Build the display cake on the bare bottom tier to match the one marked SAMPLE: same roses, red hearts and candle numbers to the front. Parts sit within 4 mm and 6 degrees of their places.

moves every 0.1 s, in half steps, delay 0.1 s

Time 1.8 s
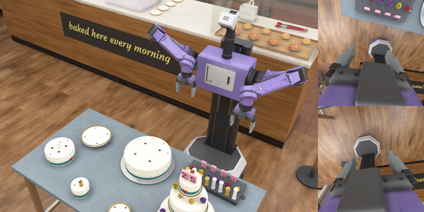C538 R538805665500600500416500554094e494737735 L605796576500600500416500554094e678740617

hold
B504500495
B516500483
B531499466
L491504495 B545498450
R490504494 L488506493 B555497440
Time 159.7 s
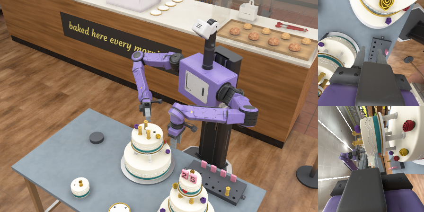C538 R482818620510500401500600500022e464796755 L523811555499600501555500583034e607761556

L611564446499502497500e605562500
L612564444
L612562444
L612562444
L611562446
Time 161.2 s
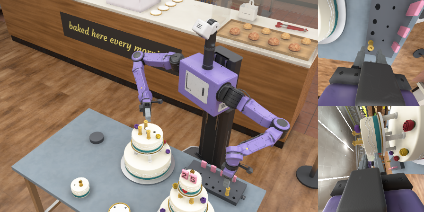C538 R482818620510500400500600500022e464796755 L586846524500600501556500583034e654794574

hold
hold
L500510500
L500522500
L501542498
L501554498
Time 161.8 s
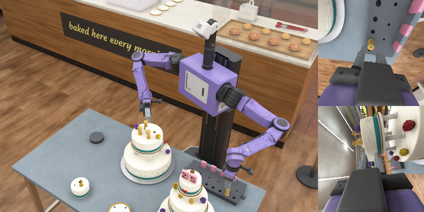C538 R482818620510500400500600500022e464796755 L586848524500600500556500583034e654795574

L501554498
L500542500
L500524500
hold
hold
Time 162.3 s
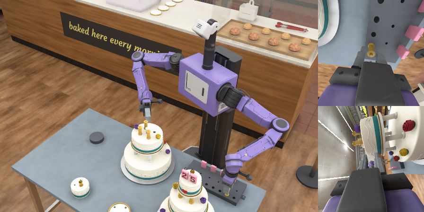C538 R482818620510500400500600500022e464796755 L586858524500600501556499583034e653795574

L502500501500500500465
hold
hold
hold
L499498502
L499486502
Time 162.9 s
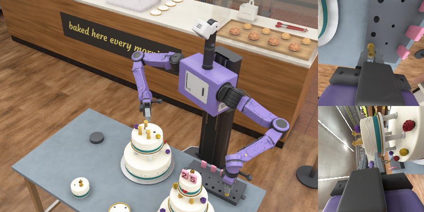C538 R482818620510500400500600500022e464796755 L587858524500600500556500583021e653795574

L497470501
L497446501
L489428506
L471424519
L448428534500500500500
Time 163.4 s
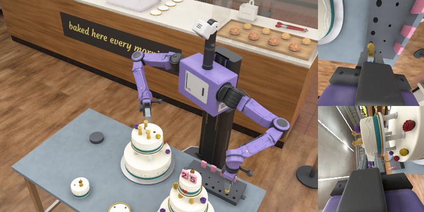C538 R482818620510500400500600500022e464796755 L585847525500600500556500583021e653794574

L426432548
L414432557
L408432561
L405432562
L405432562
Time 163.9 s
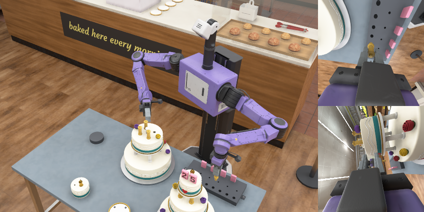C538 R482818620510500400500600500022e464796755 L569834535500600500556500583021e648788568

L405430562
L405430562
L405430562
L405430562
L405432562
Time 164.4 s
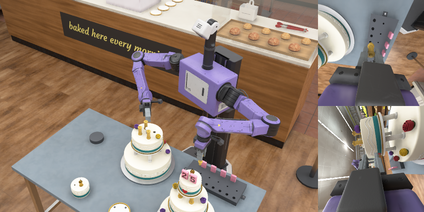C538 R482818620510500400500600500022e464796755 L549819548500600500556500583021e633776559

L405432562
L406432560e410436493
L408430561e406438500
L407430563e405440508
L405430562e404440516
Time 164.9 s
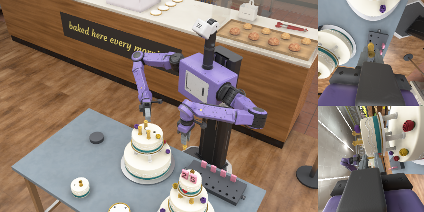C538 R482818620510500400500600500022e464796755 L529804561501600500556500583021e613762556

L405430562e402440526
L405432562e402444533
L405438564e401448539
L400450564501498503500e399458545
L400466564e398470548
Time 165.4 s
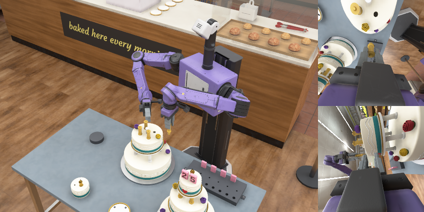C538 R482818620510500400500600500022e464796755 L506789576501600500556500583021e587747564

L409484559e410482544
L424496548e425492538
L452508531e453500522
L475516516e476508508
L492516503
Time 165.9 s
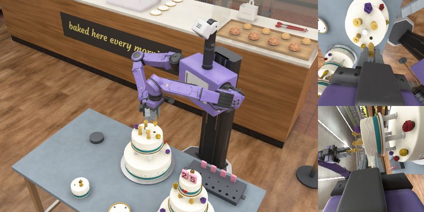C538 R481818620510500400500600500022e464796755 L491788586500600500555500583021e573745571

L498510499500500500500
hold
hold
hold
hold
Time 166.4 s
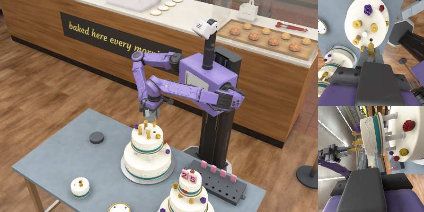C538 R482818620510500400500600500022e464796755 L491789586500600500555500583021e573746571

hold
L500514500
L500530500
L500546500
L503552499
L502548501
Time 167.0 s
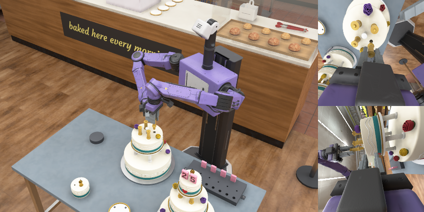C538 R482818620510500400500600500022e464796755 L491795586500600500555500583021e573748569

L502542501
L500538500
L500534500e498520489
L500524500
hold
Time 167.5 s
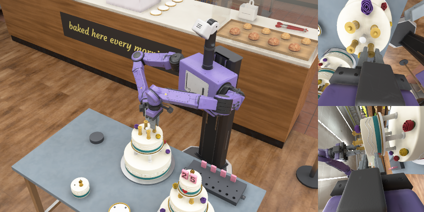C538 R482818620510500400500600500022e464796755 L491803586500600500555500583021e573751567

hold
hold
L500500500500500500510
hold
hold
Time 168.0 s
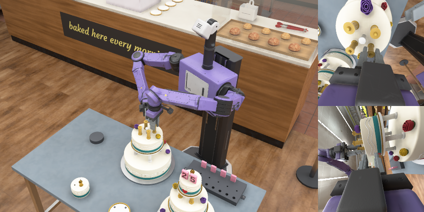C538 R482818620510500400500600500022e464796755 L491804586500600500555500583031e573752567

hold
L500498500
L500490500
L500478500
L500458500
L500446500
L500446500
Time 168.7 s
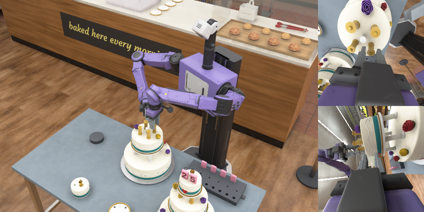C538 R482818620510500400500600500022e464796755 L491799586500600500555500583031e573749568

L501458503
L500476500
L500490500
hold
hold
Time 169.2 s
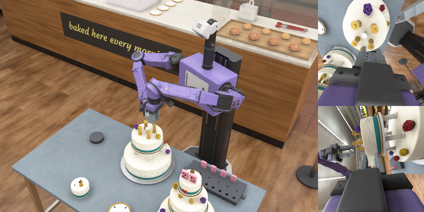C538 R482818620510500400500600500022e464796755 L491793586500600500555500583031e573746570

B500500499
B500500490
B500500474
R499500502 L499500502 B500500456
R498500506 L496500505 B500500442
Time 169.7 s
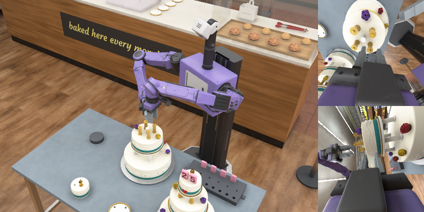C538 R478818626504500400500600500022e469796762 L485793591500600500560500580031e566746571

B500500433
L499498504 B500500431
L502498501500502500500 B500500436
B500500446
B500500461
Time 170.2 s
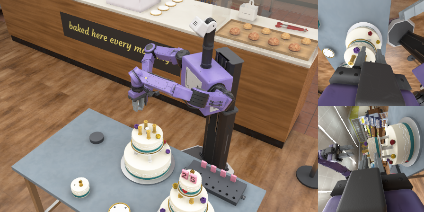C538 R468818649483500402500600500022e486796782 L467792614500600500576500565031e544746576

B500500480
R500500496 L501500496 B504500498
L502500494500498500500 B513500513
B525501525
B538501535
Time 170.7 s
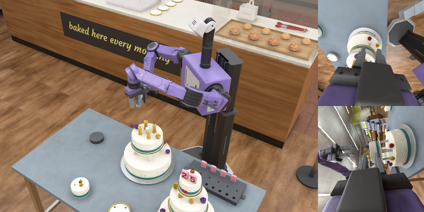C538 R464817652479499402500600499022e490796787 L463792617500600500578500562031e536746577

R494504493 L494506493 B548502543
B557502550
B563503557
B568504560
B569504562
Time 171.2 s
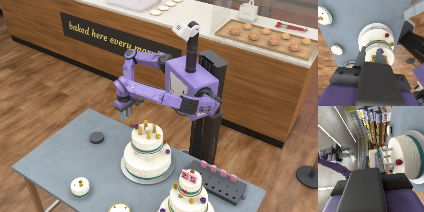C538 R446818621496500400500600500022e451796761 L451792586500600500566500575031e530746562

R501500498 B568504560
B565504557
B559503552
B551502544
B542502536
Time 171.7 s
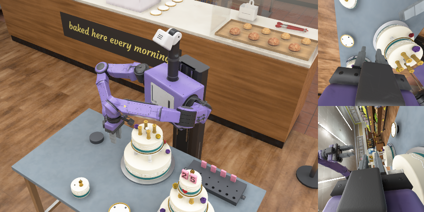C538 R431818581517500401500600500022e407796718 L443793548500600500549500587031e526746540

L502496505 B531501527
B518501515
R502498507 L502496507
R501496509
hold
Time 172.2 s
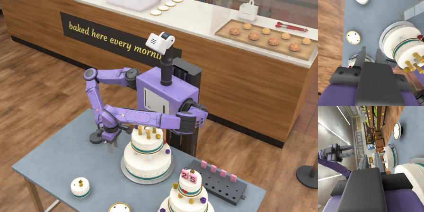C538 R428818568523500403500600500022e392796699 L442793536500600500543500590031e525746531

hold
hold
hold
hold
hold
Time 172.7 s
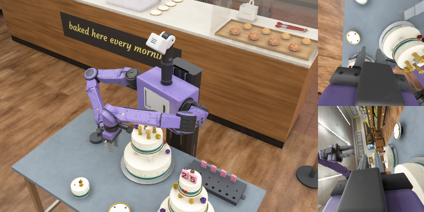C538 R428818568524500403500600500022e392796699 L442793536500600500543500590031e526746531

hold
hold
R496506488500500500526 B500500500
R490512475
R480524452
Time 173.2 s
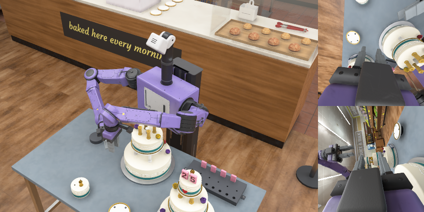C538 R428818567524500403500600500048e392796699 L442793536500600500543500590031e526746531

R472534429
R464546411503498499500
R464550400506496500500
R468552404513494499500
R480550413522492498500
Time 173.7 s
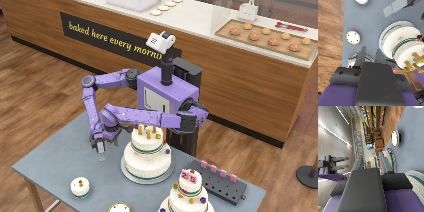C538 R421828548526502403501600502048e390800679 L442793536500600500543500590031e526746531

R493546429530490494500
R505542442536488495500
R520542448541486494500
R534546446543486495500
R554552439541486494500
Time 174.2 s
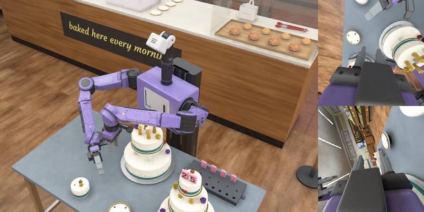C538 R423837536535522409503597524048e389790663 L442793536500600500543500590031e526746531

R568558434538486495500
R575556433534488496500
R573550438529490496500
R559538452523494496500
R543528467516496498500
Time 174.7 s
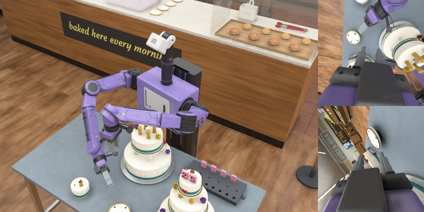C538 R437848522544542421503587548048e401776635 L442793536500600500543500590031e526746531

R522514483
hold
hold
hold
hold
hold
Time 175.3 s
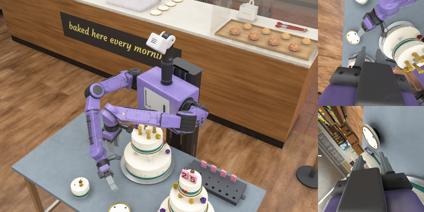C538 R441851519545546424503585553048e407775627 L442793536500600500543500590031e526746531

hold
R503506499496500500500
R504512495489500500500
R505522491482500502500
R505526487474500501500
R504530484470500501500
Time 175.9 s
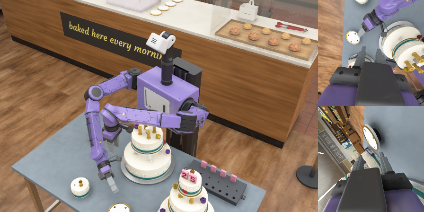C538 R442853518545541421503588547048e406780628 L442793536500600500543500590031e526746531

R504532484468500500500
R504532484469500503500
R506532485471500502500
R510526480476500501500
R514522475483500500500
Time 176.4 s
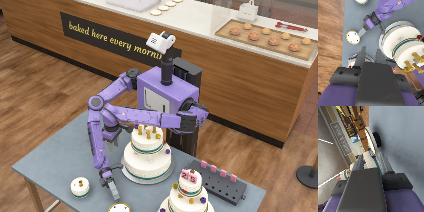C538 R443861514545522414501597525048e407803631 L442793536500600500543500590031e526746531

R517514466
R521510463
R518508464
R516506470
R510504480
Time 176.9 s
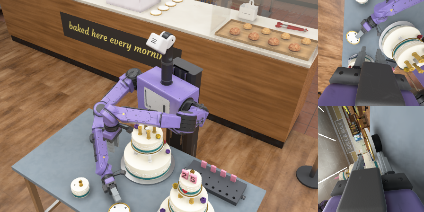C538 R447863507546518413501598521048e415807625 L442793536500600500543500590031e526746531

hold
hold
R500500500500502500490
R500498500
R500496500500500500487
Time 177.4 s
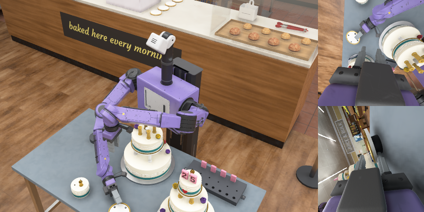C538 R447863506545518413502598521038e416808624 L442793536500600500543500590031e526746531

R499494502
R499494502500500500487
R501494503
R501494503
hold
